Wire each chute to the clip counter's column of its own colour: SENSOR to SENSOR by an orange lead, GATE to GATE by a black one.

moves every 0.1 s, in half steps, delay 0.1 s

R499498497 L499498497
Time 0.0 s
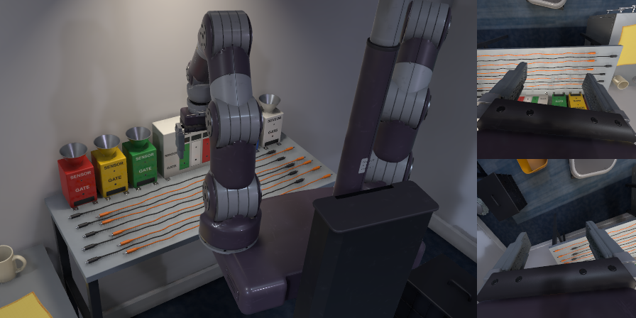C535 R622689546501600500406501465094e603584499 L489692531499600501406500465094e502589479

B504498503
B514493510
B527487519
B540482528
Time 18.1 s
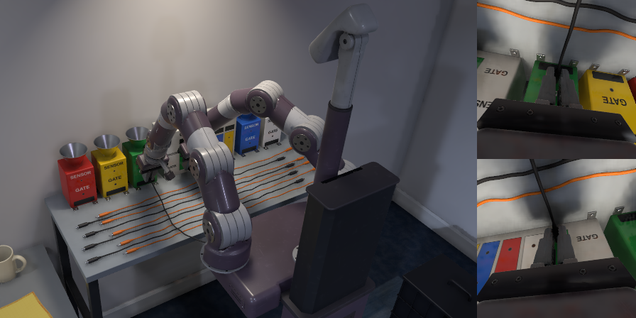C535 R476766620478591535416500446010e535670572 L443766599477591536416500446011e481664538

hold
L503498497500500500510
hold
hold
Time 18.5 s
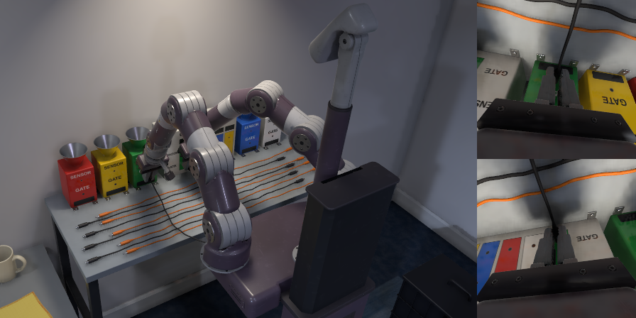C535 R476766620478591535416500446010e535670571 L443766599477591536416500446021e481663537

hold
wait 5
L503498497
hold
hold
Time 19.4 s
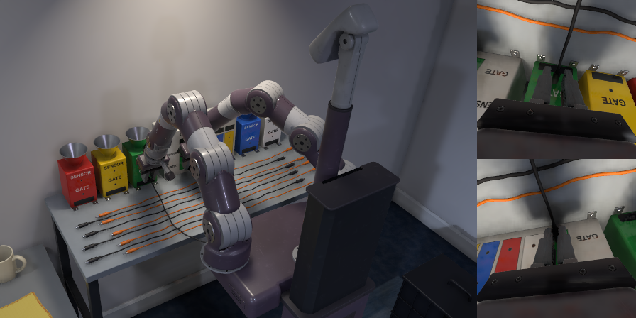C535 R476766620477591535416500446010e535670571 L443766599477591536416500446021e481663537

L500498500
hold
R500492500
R503490499
R502490501
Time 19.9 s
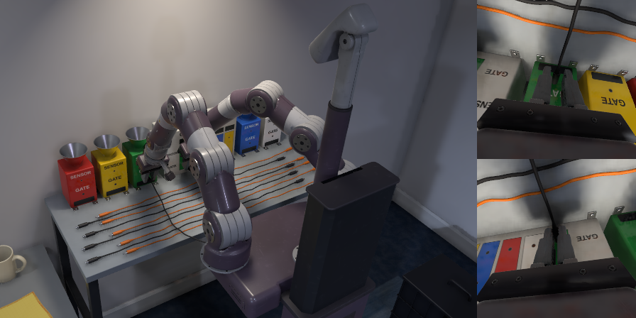C535 R476766620477591535416500446010e535670571 L443766599477591536416500446021e481663537

R499492502
R496494509
R491496516
R489496519
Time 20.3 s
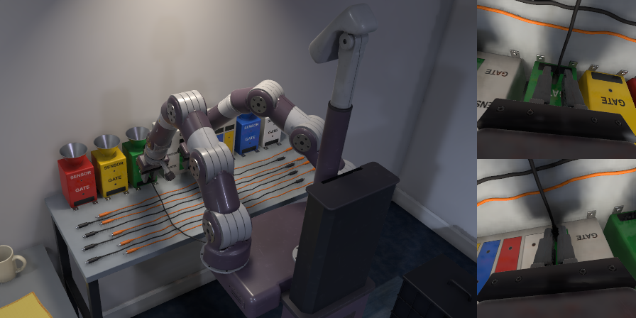C535 R476765619478591534416500446010e535670571 L443766598477591536416500446021e481663537

R490496517
R492496512
hold
hold
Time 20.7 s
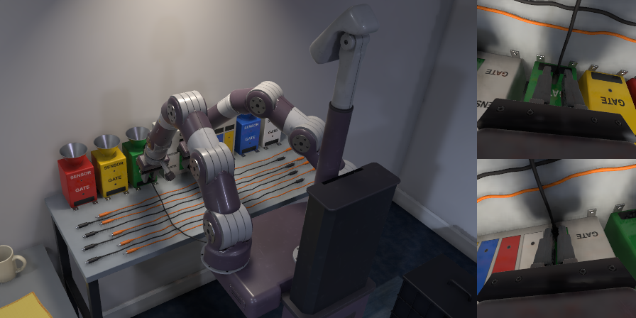C535 R476765621478592534416500446010e534671572 L443766598477591536416500446021e481663537

hold
R498496505
R503496499
R504496495
R505496494 L503498499
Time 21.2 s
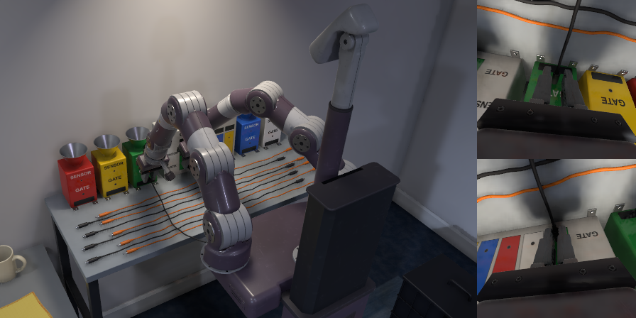C535 R476765621477591535416500446010e535671572 L443766599477591536416500446021e481663537

R506496492
hold
hold
R503496499
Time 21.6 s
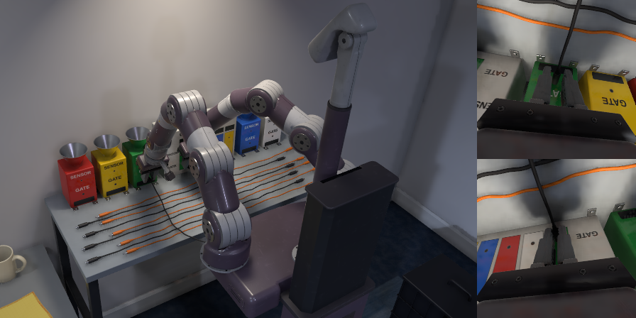C535 R476765620477590536416500446010e535670571 L443767599478591536416500446021e481663537

R498496505
R496496509
R494496513
hold
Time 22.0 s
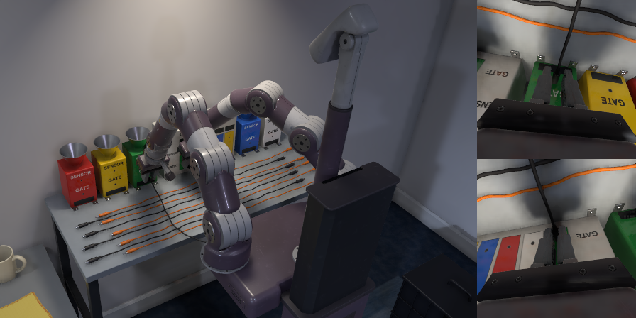C535 R476765620478591535416500446010e535671572 L444766598477591536416500446021e481663537

hold
R497496507
R498496504
R502496501
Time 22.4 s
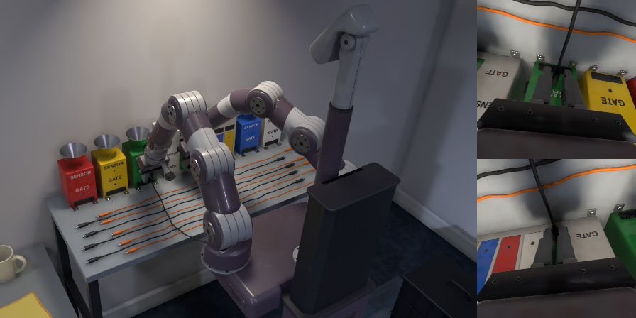C535 R476765621478591534416500446010e535671572 L443766598477591536416500446021e481663537

R503496497
hold
R503496497
hold
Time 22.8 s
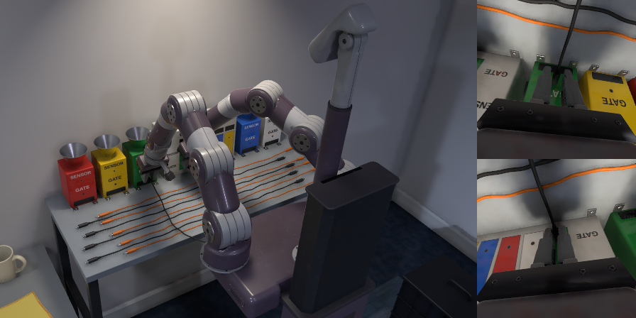C535 R476765621477591535416500446010e535670572 L443766599478591536416500446021e481663537

hold
R503496497500500500510
hold
hold
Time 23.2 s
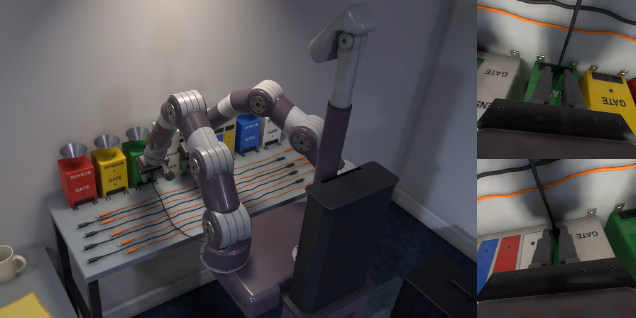C535 R476765620477591535416500446021e535670572 L443766599477591536416500446021e481663537

hold
R505484494498504499500 L505482494498496499500
R510454483497510497500 L514454484495490498500
R527440479495520496500 L513438471493480497500
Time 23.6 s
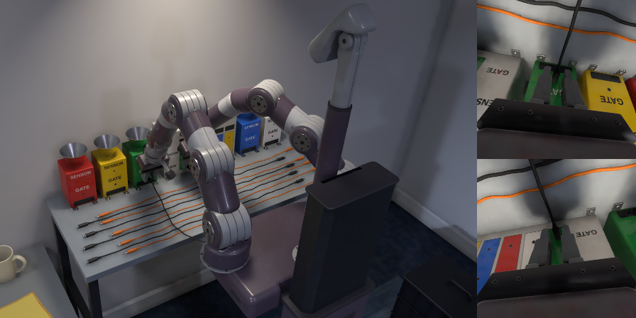C535 R476763620478591535415500448020e535669571 L444764598477591534417500444021e482662537

R551446484493530497500 L503446453494470495500
R572462495493536497500 L492462444495464496500
R585474505493538497500 L482474437495462496500
R596482510493540497500 L475478434495460496500
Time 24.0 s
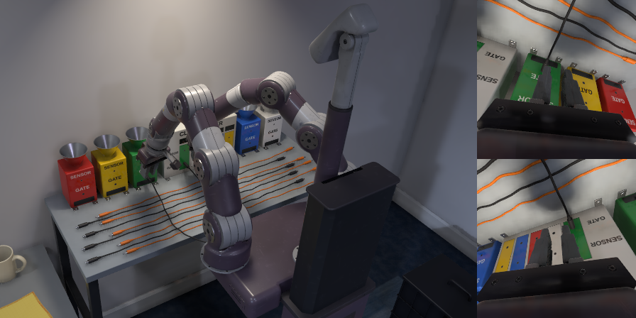C535 R487753617487593535406499467020e541661567 L444754588474593526431500428021e486655530

R602484513495540498500 L472482430495460496500
R601486515495540496500 L469484431495460496500
R599488518495540496500 L467486432495460496500
R597492524496540498500 L464490438496462498500
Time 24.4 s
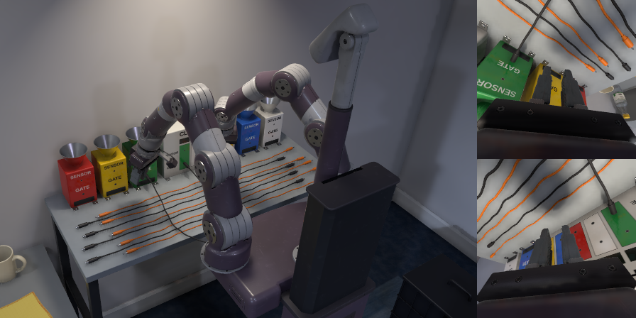C535 R508750620498594533400500495020e551654567 L437751574471594516454501411021e485651523

R595494527498538499500 L460492443498462499500
R595496532501540498500 L457494445498460499500
R591498536501540498500 L455496449499460502500
R587502541501540498500 L451500454498460504500
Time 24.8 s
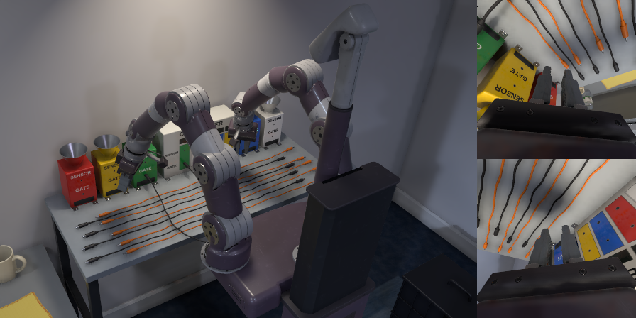C535 R527749626507595531403499523020e559651569 L428749562469595506481500402021e483650519

R585504545503540497500 L448504459498460504500
R584506548504540495500 L446506465500460504500
R578510550504538495500 L445510467499460506500
R576514551506538496500 L443512470497462507500
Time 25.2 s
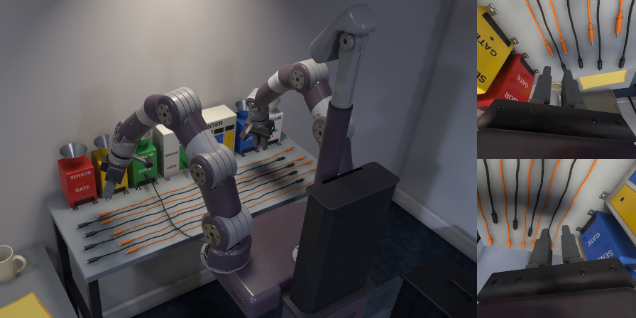C535 R544751635517594529413500549020e564652574 L417750554467594497509500400021e477653519

R573518552506540496500 L442518472497462507500
R567524550507540494500 L446524474497460507500
R562532548505538494500 L452534476497460507500
R549540537504534495500 L462542483497464507500
